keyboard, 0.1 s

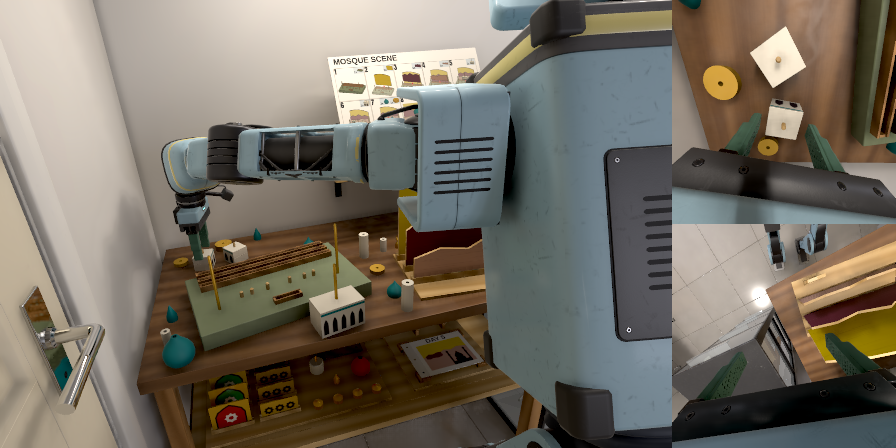R 497 234 858, 0 100 0, -100 0 -6, 110. L -365 461 907, 0 100 -1, 7 -1 -100, 62. Base. Camera 513, -2 41 91, 100 5 0

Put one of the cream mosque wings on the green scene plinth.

L> f7
